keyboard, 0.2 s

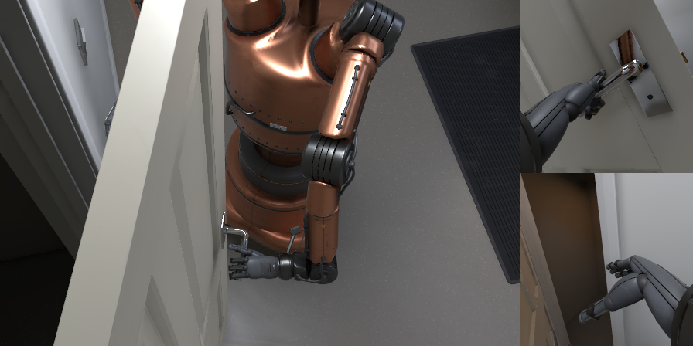R -221 1231 684, 19 45 -87, -89 -30 -35, 81, tips 13 -10 103, 18 89 104, 3 90 105, -11 90 102. L -6 1498 484, -73 65 21, 68 65 32, 0, tips 54 -82 65, 18 -40 59, 4 -43 60, -10 -47 71. Camera 2470, 4 90 44, 100 -4 0

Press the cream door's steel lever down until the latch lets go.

L> d36 r6 s13 k6 e3 j1 index 0 1 -2 middle 0 1 -1
